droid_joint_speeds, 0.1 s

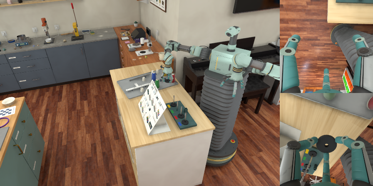R joints 114 85 -115 124 -123 106 41, 341 -431 178, 1 0 -100, -80 59 -1, 54, tips 0 -34 146, 30 18 146, -30 17 146. L joints 117 45 -87 113 -109 128 -64, 404 204 377, 0 0 -100, 0 -100 0, 142, tips 0 82 147, 71 -41 147, -71 -41 147. Torso joints 439. Base. Camera 1721 605 1232, -57 -59 -57, -70 72 -5

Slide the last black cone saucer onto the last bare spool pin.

[-0.15, -0.71, 0.06, -0.16, 0.30, -0.34, 0.59, 0.73, 0.000, 0.000, 0.000, 0.000, 0.000, 0.000, 0.000, 0.000, 0.000, 0.00, 0.00, 0.00, 0.00, 0.00, 0.00, 0.01, 0.00, 0.000, 0.000, 0.000, 0.000, 0.000, 0.000, 0.000, 0.000, 0.000, 0.000, 0.000, 0.000, 0.00]
